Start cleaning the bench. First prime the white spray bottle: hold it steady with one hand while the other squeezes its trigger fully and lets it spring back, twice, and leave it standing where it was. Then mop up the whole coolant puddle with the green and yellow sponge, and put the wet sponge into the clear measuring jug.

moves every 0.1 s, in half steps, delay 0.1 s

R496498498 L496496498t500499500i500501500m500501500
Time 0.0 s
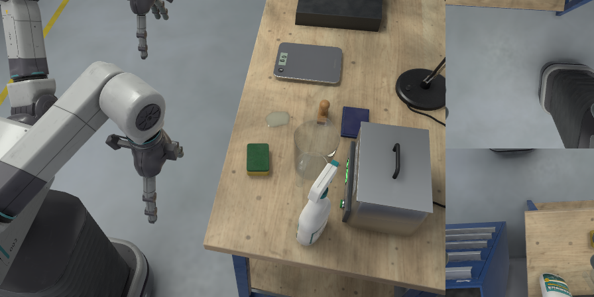C555 R453681355500600500523500597126t500425646i512574647m488574647e374652307 L437684468500600500477500403126t500575645i512426647m488426647e349657494

R505506497501496494500t500506500i500494500m500494500 L509500485499502494500t500494500i500506500m500506500e518510510
R520518495504490488500t500512500i500489500m500489500e515514472 L529504463493504485500t500488500i500512500m500512500e531522521
R539534490506482480500t500511500i500489500m500489500e524526448 L551512438490508476500t500488500i500512500m500512500e537520517
R554546488508476471500t500510499i500490499m500490499e528534436 L568514420487512468500t500490500i500511500m500511500
R560552487508474467500t500507500i500489500m500489500e519530436 L577516408485512465500t500493500i500511500m500511500
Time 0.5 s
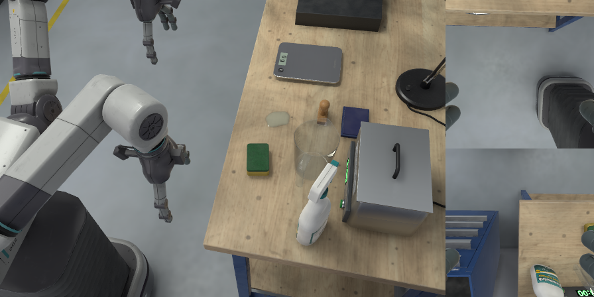C555 R461688354513599504511495599106t500438646i512561647m488561647e377656297 L447686457515599494472498404105t500562646i512440647m488440647e355660497

R561552488510472466500t500506500i500496500m500496500e514528442 L579516407483512461500t500495500i500510500m500510500
R560552491510472466500t500505500i500495500m500495500e510526447 L579516407482514459500t500495500i500504500m500504500
R559552489510472466500t500498500i500497500m500497500e511532446 L578518410483514461500t500494500i500504500m500504500
R561552488510472466500t500509501i500487500m500487500e513534449 L580518408483512461500t500501500i500503500m500503500
R563554487511474468500t500501500i500499500m500499500e516540453 L582520407483512461500t500490501i500512500m500512500
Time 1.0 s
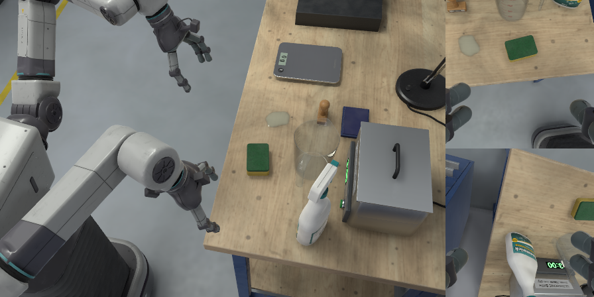C555 R478702352538591518483488598091t500443646i512552647m488552647e379663283 L469691433543587478460497408088t500554646i512449647m488449647e363660496

R564556486511474468500t500506500i500496500m500496500e518546456 L583520406482514459500t500499500i500501500m500501500
R564556486510472466500t500499499i500505500m500505500e519550458 L582520407482514459500t500493500i500504500m500504500
R563556487510472466500 L582518407483514461500t500501499i500495500m500495500e553494475
R563554487508472464500 L583518406484512458500e567502475
R558550488509476469500 L577518415484512463500e573514481
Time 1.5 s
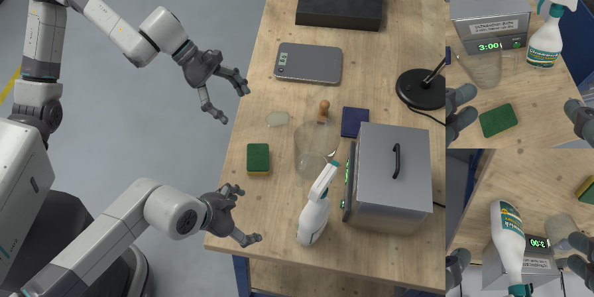C555 R495716349555575536457489590089t500446646i512552647m488552647e384675272 L492696410566565461449500414082t500550646i512452647m488452647e375660491

R550544490507478472500 L567518426485512467500e564508475
R546538491508480474500 L561512434487510471500e562508471
R541536491507480477500 L555512433488510470500e579540487
R543538490507480477500 L554516431489510471500e597578501
R546538491507482477500 L557518437488510472500
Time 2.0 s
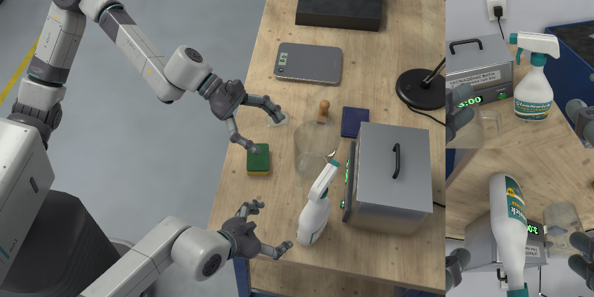C555 R508727348561560551439495579089t500446646i512553647m488553647e389689268 L508700391575542449442505419084t500551646i512450647m488450647e393667487

R541536491506484480500 L552514444489510474500
R531524493506486482500 L542508458489508479500e578596497
R514510496504492488500 L523500476493504485500e548566498
Le526534496
hold
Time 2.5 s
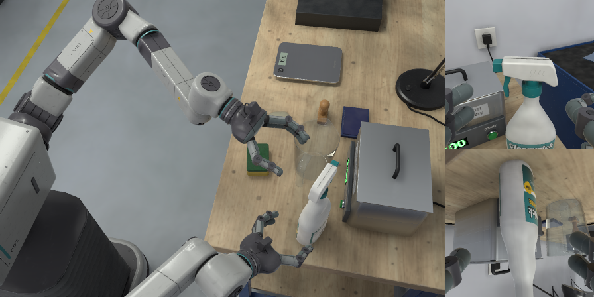C555 R516733347563550560431500573089t500446646i512553647m488553647e392700267 L518703382577528443439508421084t500551646i512450647m488450647e407684488

hold
hold
R500500500
L498496497
R496496500 L495494496
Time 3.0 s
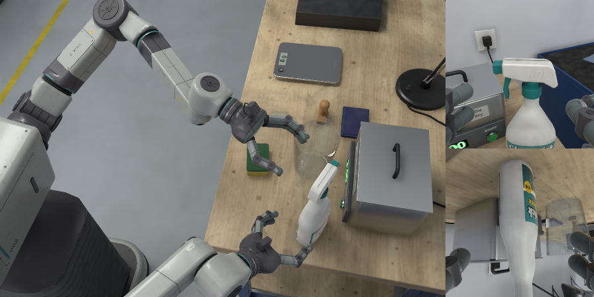C555 R516733347563550560431500573089t500446646i512553647m488553647e392700267 L518703382577527443439508421084t500551646i512450647m488450647e408685488

hold
hold
hold
hold
R509510511t500507500i500496500m500496500 L510510489t500496500i500504500m500504500e520518487
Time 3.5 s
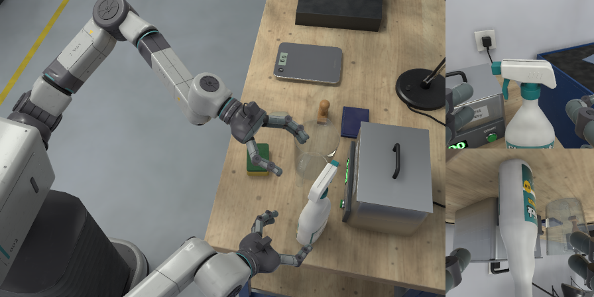C555 R516733347563550560431500573089t500446646i512553647m488553647e392700267 L517702382577527443439508421084t500551646i512450647m488450647e408685488

R525522525500502500500 L523524476500502500500t500492500e537534477
R541538540i500496500m500496500 L540544466t500497500i500501500m500501500e552550466
R550538547t500502500i500496500m500496500 L549544461500502500500t500497500i500502500m500502500e554548455
R552544550500502500500i500496500m500496500 L553546456t500490499i500508499m500508499e557546444
R551540548 L553534453t500502500i500501500m500501500
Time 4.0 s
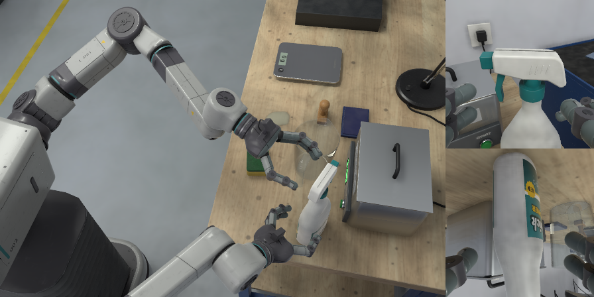C555 R525741356563550559432500573078t500453646i512548647m488548647e399706278 L526712375576528442438508422076t500546646i512453647m488453647e416693482

R541530540 L546520460t500494500i500506500m500506500e541532444
R527520528t500508500i500493500m500493500 L530508469t500506500i500497500m500497500e529524456
R507506512t500499500i500499500m500499500 L512500485
Rt500505500i500495500m500495500
R496496498t500497500i500503500m500503500
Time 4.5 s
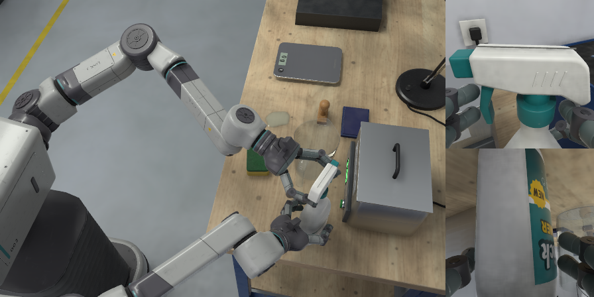C555 R534748363563550559432500574070t500455646i512543647m488543647e405714295 L535716367576528442438508422074t500546645i512455647m488455647e424699472

hold
hold
hold
hold
R492494498
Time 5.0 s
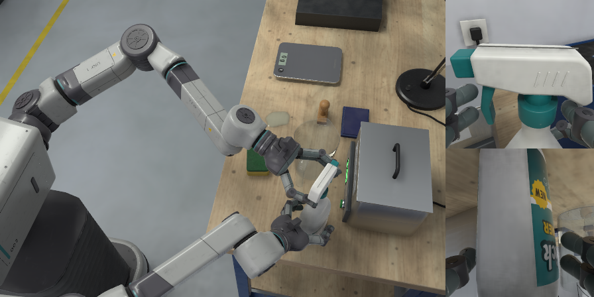C555 R534748363564550559432500574074t500454646i512545647m488545647e405714296 L536716367576528442438508422075t500547645i512455646m488455646e424699472

R489492497 L496494500
R489492497
L494494499
R493494497
hold
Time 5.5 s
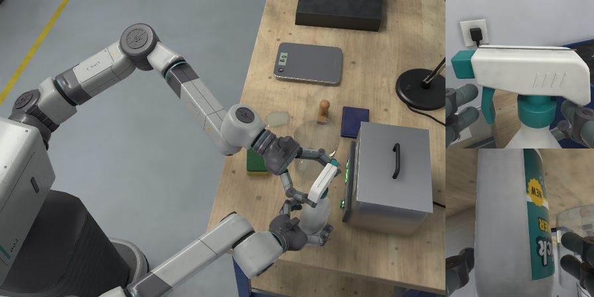C555 R533747363564550559432500574074t500454646i512545647m488545647e405713294 L535716367576528442438508422075t500547645i512455646m488455646e424699472

L497496499
Rt500505500i500495500m500495500
hold
hold
Rt500505500i500495500m500495500
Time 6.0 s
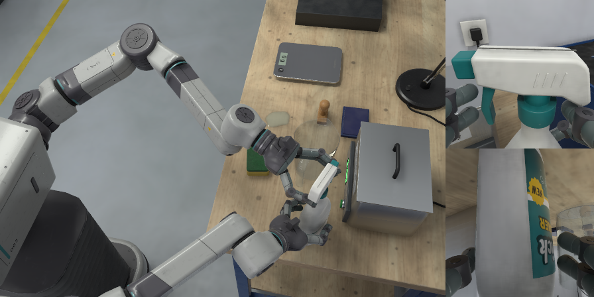C555 R533747363564550559432500574066t500458646i512541647m488541647e405713294 L535716367576528442438508422075t500547645i512455646m488455646e424699472

Rt500505500i500495500m500495500
Rt500505500i500495500m500495500
Rt500505500i500495500m500495500
Rt500505500i500495500m500499500
Rt500505500i500495500
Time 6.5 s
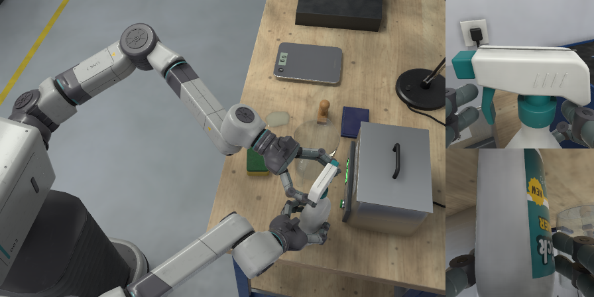C555 R533747363564550559432500574055t500464646i512535647m488537647e405713294 L535716367576528442438508422075t500547645i512455646m488455646e424699472

Rt500503499i500497499m500497499
Rt500510498i500492499m500491499
Rt500516496i500487497m500485497
Rt500518495i500486497m500485497
Rt500519495i500485497m500484497
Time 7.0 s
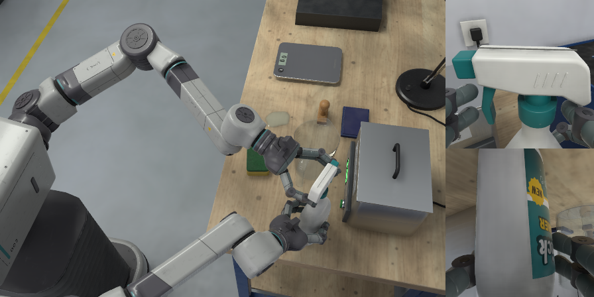C555 R533747363564550559432500574052t500466645i512534647m488535646e405713294 L535716368576528442438508422075t500547645i512455646m488455646e424699472

hold
hold
Lt500494500i500506500m500506500
Lt500489500i500511500m500511500
Lt500488500i500512500m500512500
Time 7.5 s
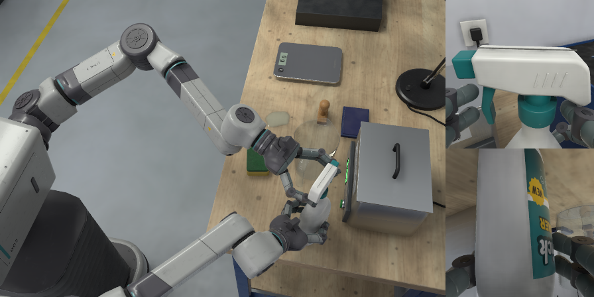C555 R533747363564550559432500574051t500466645i512534647m488535646e405713294 L535716367576528442438508422066t500542645i512459646m488459646e424699472

Lt500488500i500512500m500512500
Lt500501500i500499500m500512500
Lt500489498i500508499m500507499
Lt500477494i500517497m500514497
Lt500466489i500524494m500521494
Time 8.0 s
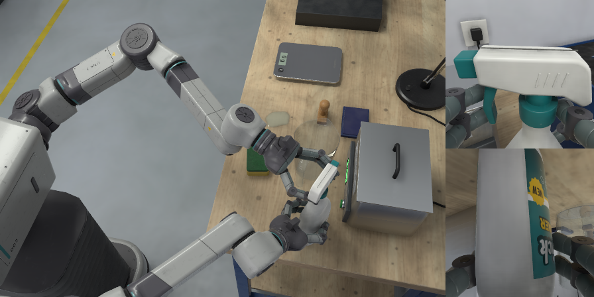C555 R533747363564550559432500574051t500466645i512534647m488535646e405713294 L535716368576528442438508422057t500538646i512463647m488466647e424699472

Lt500469490i500524494
R493496497 Lt500469490i500527493m500518495
L498494504t500470490i500529493
L497494502
L496496500
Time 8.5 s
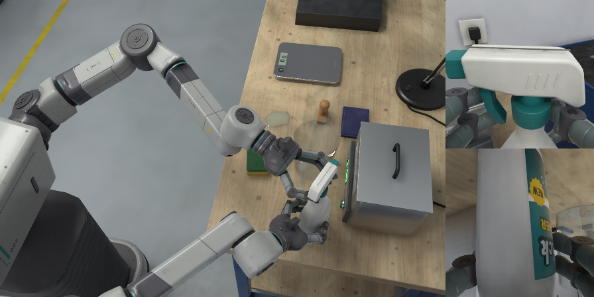C555 R533747364564550559432500574051t500466645i512534647m488536647e405713294 L535716367576528441438507422044t500531644i512466646m488475645e424699472

L496496498
L496496498
L494496499
L494496499
hold
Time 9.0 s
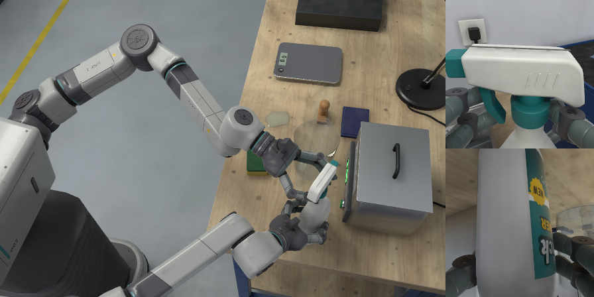C555 R533747363564550559432500574051t500467645i512534647m488536647e405713294 L534716366576528442438507422044t500531644i512466647m488475645e424699472

hold
hold
L497496499t500485496i500515497m500508498
L498494501t500501500i500501500m500501500
L499494503i500499500m500499500
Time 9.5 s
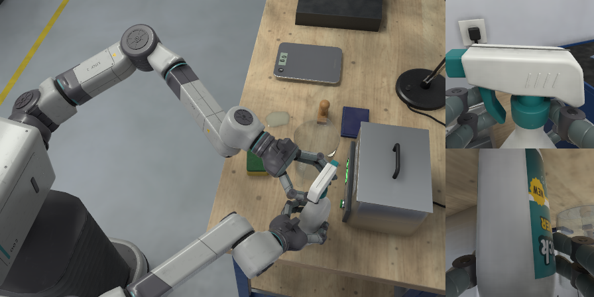C555 R533747363564550559433500574051t500467645i512534647m488536647e405713294 L535716366576528442438507422046t500533645i512465647m488474646e424699472

L499494506t500501500i500499500m500499500
L498496504t500498499i500499500m500502499
L498496501t500498499i500499500m500503499
Lt500504500i500493500m500494499
Lt500505500i500491499m500492499
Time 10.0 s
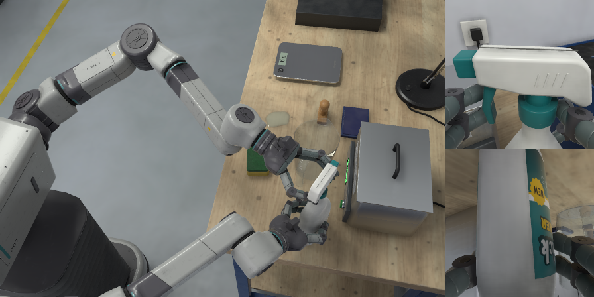C555 R533747363564550559433500574051t500467645i512534647m488536647e405713294 L535716367576528442438508422060t500539645i512461647m488464646e424699472

Lt500506501i500493500m500491500
Lt500503501i500499500m500495501
Lt500500501i500503500m500499500
Lt500499500m500501500
Lt500498500m500503500
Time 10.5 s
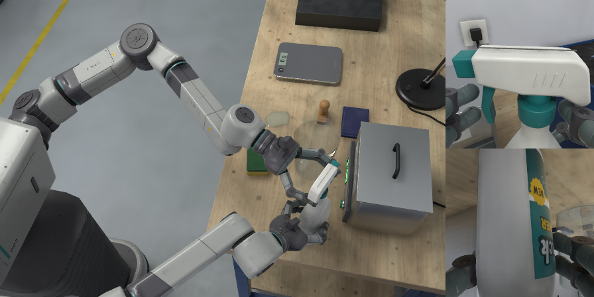C555 R533747363564550559433499574051t500466645i512534647m488535647e405713294 L535716367576528442438508422070t500544646i512457647m488457646e424699472

Lt500493499i500506500m500508500
Lt500488500i500512500m500512500
Lt500488500i500512500m500512500
Lt500499500i500501500m500503500
Lt500489498i500508499m500507499
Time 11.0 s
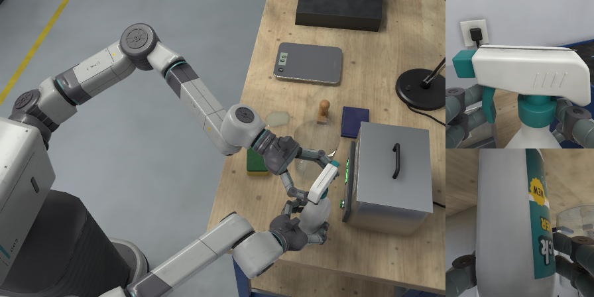C555 R533747363564550559433500574051t500466645i512534647m488535647e405713294 L535716367576528442438508422057t500538646i512463647m488465647e424699472

Lt500476494i500517497m500516497
Lt500467489i500524494m500523494
Lt500469490
Lt500468489i500527493m500518495
L497494502i500528493
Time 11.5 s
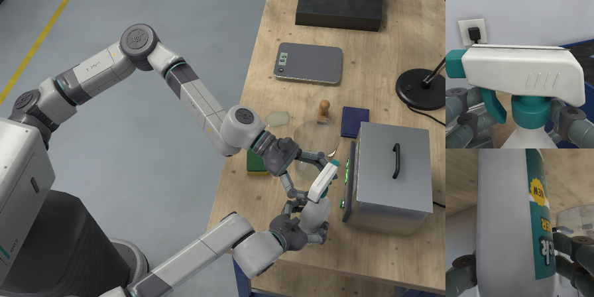C555 R533747363564550559433500574051t500467645i512534647m488536647e405713294 L535716367576528441437507422044t500531644i512466646m488475645e424699472

L496494500
L494496499
L496496498
L495496496
hold
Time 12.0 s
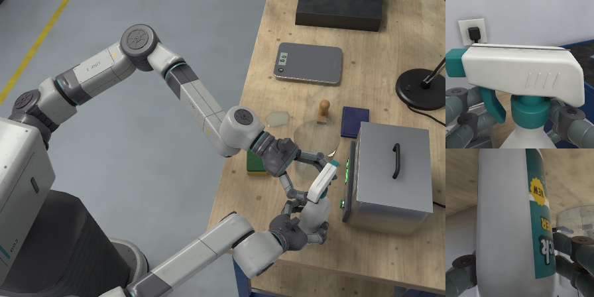C555 R533747363564550558433500574051t500467645i512534647m488536647e405713294 L535716366576528442438507422044t500531645i512466646m488475645e425699472

L494494499
hold
hold
hold
L498496501t500485496i500515497m500508498
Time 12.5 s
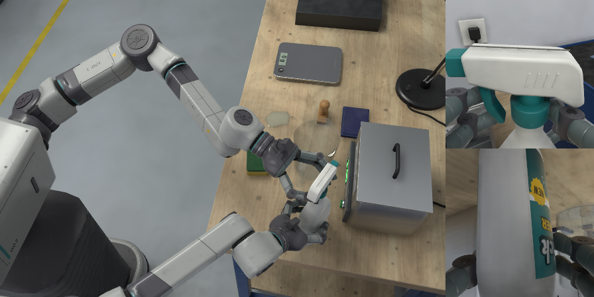C555 R533747363564550558433500574051t500467645i512534647m488536647e405713294 L534716366576528442438507422044t500531645i512466646m488475645e424699472

L499494503t500499500i500501500m500501500
Lt500501500i500499500m500499500
L498494504t500501500i500498500m500499500
L499496503i500499500m500502499
Lt500498499i500499500m500503499
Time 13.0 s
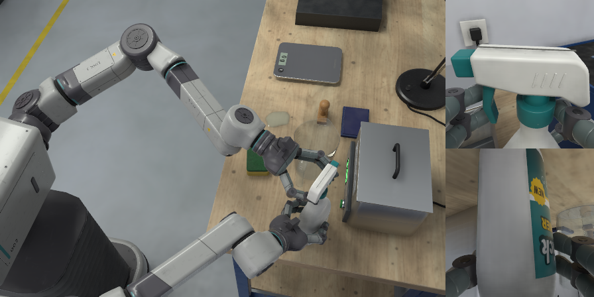C555 R533747363564550558433500574051t500467645i512534647m488536647e405713294 L535716367576528442438508422057t500538645i512462647m488466647e424699472

L497496499t500503500i500493500m500494500
Lt500509500i500487500m500489500
Lt500510500i500489500m500487500
L497498499t500507500i500496500m500492500
Lt500502500i500502500m500498500
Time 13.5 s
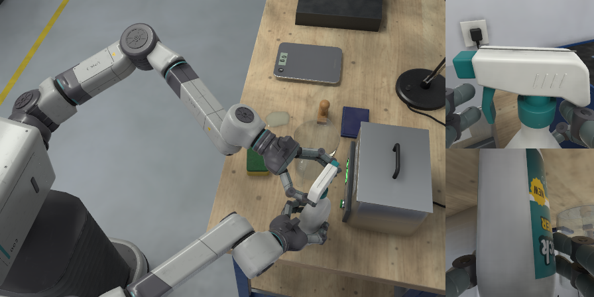C555 R533747363564550558433499574051t500467645i512534647m488536647e405713294 L535716367576528442438508422078t500547645i512451647m488454647e424699472

Lt500499500i500504500
Rt500513497i500488497m500488498 L494496501t500501500i500501500m500499500
Rt500504499i500496499m500496499 L474490516i500499500
Rt500499500i500501500m500501500 L453482534503502501500t500502500m500498500
Rt500499500i500501500m500501500 L433480555510508505500e453462557
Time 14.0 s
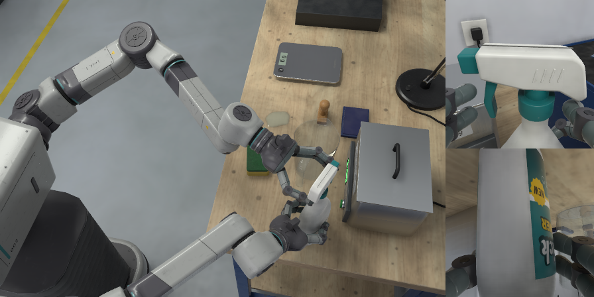C555 R533747363564550559433499574053t500466645i512535647m488537647e405713294 L531715371576528442437509422079t500548645i512453647m488453647e421698477

Rt500498500i500502500m500502500 L427488568518516510500e440438556
Rt500498500i500502500m500502500 L439498561523518511500e445432536
Rt500494500i500505500m500505500 L457510548526518515500e460436511
Rt500487500i500510500m500510500 L469514538526518515500e476454499
R488488488t500485500i500512500m500512500 L468516539531522516500e485478502
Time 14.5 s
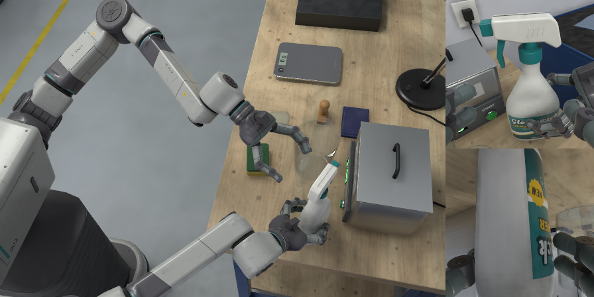C555 R533747363564550559432500574066t500459645i512541647m488542647e405714294 L518715385564546438426515435080t500549645i512452647m488452647e408684487

R472476477t500490500m500508500 L459522549538526519500
R455462465 L455524553540532522500
R441454454e469458423 L458528554541534524500
R436450446e462454420 L464536553542534523500
R437448443e458460425 L470538551542532523500
